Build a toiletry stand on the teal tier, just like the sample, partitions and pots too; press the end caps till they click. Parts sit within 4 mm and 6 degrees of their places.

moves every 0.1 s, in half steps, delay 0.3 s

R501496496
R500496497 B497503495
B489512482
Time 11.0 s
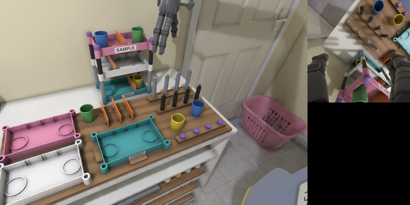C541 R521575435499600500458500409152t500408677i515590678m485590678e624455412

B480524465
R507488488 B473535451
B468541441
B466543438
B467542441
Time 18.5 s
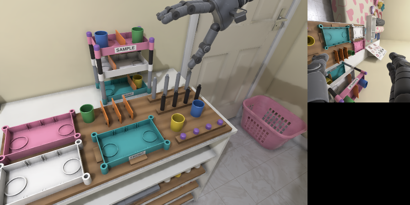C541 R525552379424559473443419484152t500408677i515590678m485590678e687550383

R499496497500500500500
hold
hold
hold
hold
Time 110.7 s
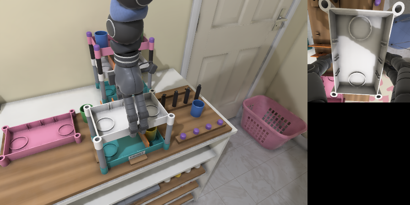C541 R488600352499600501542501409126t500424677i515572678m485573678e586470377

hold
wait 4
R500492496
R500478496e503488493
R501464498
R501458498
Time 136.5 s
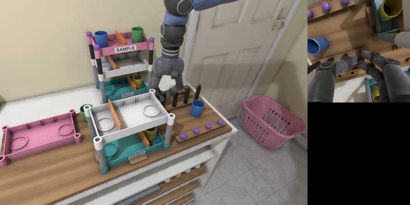C541 R521615397500600500400500491003t500487675i515516678m485509676e623493392

R493418497500494500500t500514493i500485494m500493497e502462484
R483426495501492498500t500513494i500486495m500494498e489464485
R470434494501492498500t500512495i500487495m500495498e473470487
R454444492500492500500t500511496i500488496m500496499e457474489
R440454488500492500500e444474488
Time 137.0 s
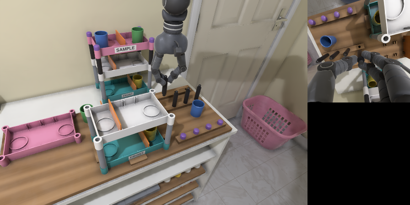C541 R520594396500600500401500487003t500487675i515516678m485509676e626484388

R424462486500490500500i500488495e424476486
R412470483500488500500t500510496i500488495m500496499e411482485
R405478478500486500500t500508496i500489495m500497499e405486485
R404480471500488500500i500490496m500498499e404488482
R407480462502488501500t500507497e411490479
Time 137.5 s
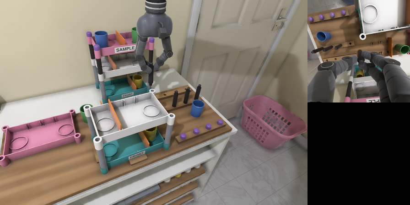C541 R506582394500600500402500479004t500487676i515516678m485510677e613475384

R415482450502488501500e423492477
R424480438501488503500t500508496e427492477
R427480429499488502500t500509496i500489496e433476464
R436480420499488502500e435464454
R443480416502490501500m500497499e443472459
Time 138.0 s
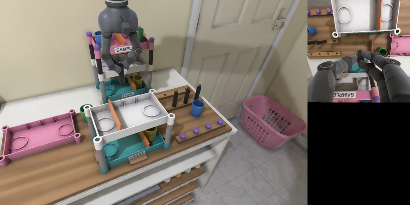C541 R479576384501600500406501466004t500486676i515516678m485510677e587470378

R454484423500492500500t500510496i500488495m500496499e450490473
R458490433m500497499e458498481
R466494445499498502500
R476498458
R486510475
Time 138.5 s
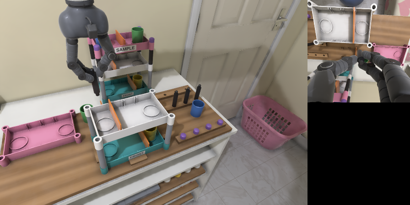C541 R462572363501600500409501458004t500486675i515516678m485509677e571462367

R495520487
R500514496
R501502498t500509496
hold
hold
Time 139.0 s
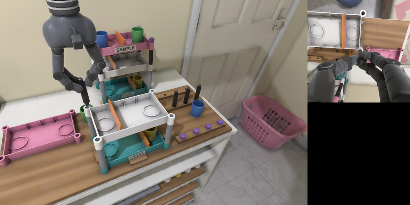C541 R458575356500600500410500457004t500486675i515516678m485509677e564463365

hold
hold
R498502499499500502500
R497506501497500503500
R500506500497500503500
R501506498
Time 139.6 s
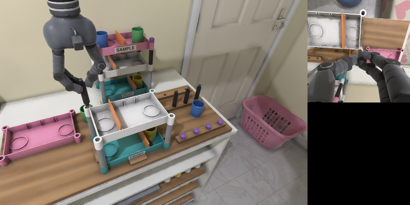C541 R458575356500600500410500457004t500486675i515516678m485509677e565464365

R500508496
R500508496
R502508496
R501508498
R501508498
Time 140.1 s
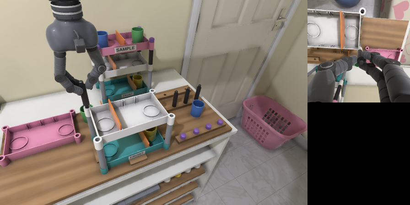C541 R457578357498600498410498457004t500486675i515516678m485509677e566466367

R499508497
hold
hold
R502500496t500510496i500488495m500498500
Ri500487495
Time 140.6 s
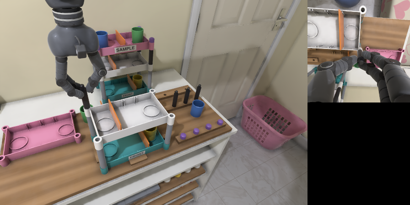C541 R457580357498600498410498457004t500486675i515516678m485509677e565468368

Rt500508497i500490497
Rt500503499i500497499m500499500
R502498496t500499500i500501500m500501500
Rt500498500i500502500m500502500
Rt500497500i500503500m500504500
R499498497t500496500i500504500m500505500
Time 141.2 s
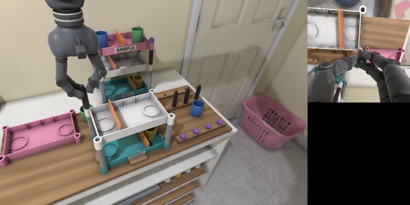C541 R457581357498600498410498457005t500486676i515517678m485509677e565468369

Rt500493500i500507500m500513501
Rt500493501m500512501
Ri500501500m500508501
hold
hold
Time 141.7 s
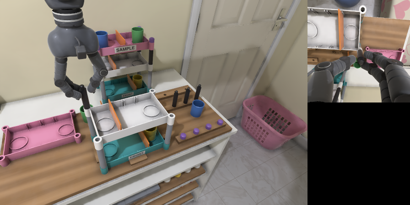C541 R457581357498600498410498457018t500480676i515523678m485518677e565468369

hold
R502494496
R502476496e499488491
R499456497e502476484
R500446496
R502450496
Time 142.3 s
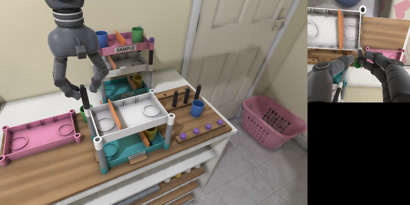C541 R457581357498600498410498457024t500476677i515523678m485523678e565468368

R509466504
R521486511500498500500
R537500521500496500500
R551506529501494498500
R565512535501492498500e553504524
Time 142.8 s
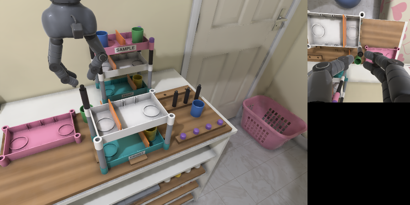C541 R458570357498600498410497457024t500476677i515523678m485523678e568462365

R574516541500490500500e565504527
R582518547500490500500
R587522551501488498500
R589524552501488498500e576516527
R587524551503488499500e575514522
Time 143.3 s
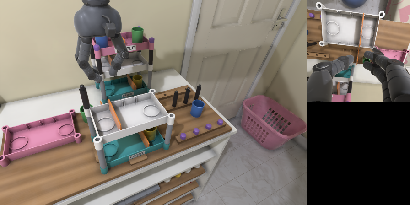C541 R473572367498600498413498451024t500476677i515523678m485523678e582462371

R588522549503486499500e575518522
R588524549501486498500e573520521
R587526551501488498500e574522520
R588528549501488498500e573526517
R587530551501488498500e571528516
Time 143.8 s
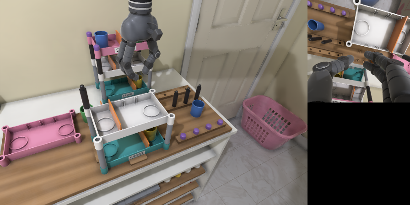C541 R495579380499600499418498442024t500476677i515523678m485523678e605466378

R584530547503490499500e567530515
R576532542503492499500e560530512
R565534535501492498500e549534512
R548534526501494498500e538544518
R534536518501496498500e530554523
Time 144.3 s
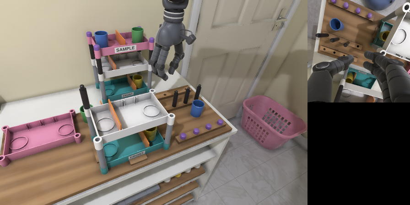C541 R522588396499600499426499432024t500476677i515523678m485523678e627472383

R518542509e513546521
R506546500
R500542496
R500534496
R501518498502500501500
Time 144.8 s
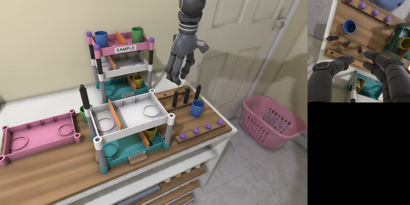C541 R534600404500600499430499429024t500476677i515523678m485523678e637483387

hold
R500496496
hold
hold
hold
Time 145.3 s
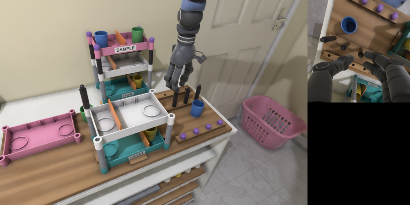C541 R534608404500600500430500429024t500476677i515523678m485523678e636487389

R502512496
R500526496e499530513
R499534497e501546518
R499534497e500540515
R502528496
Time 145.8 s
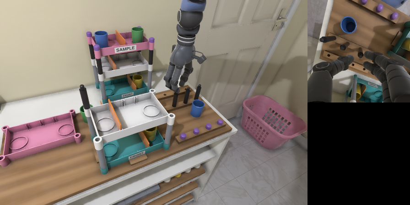C541 R534609404500600500430500429024t500476677i515523678m485523678e636488389

R502518496
R500508496
hold
hold
hold
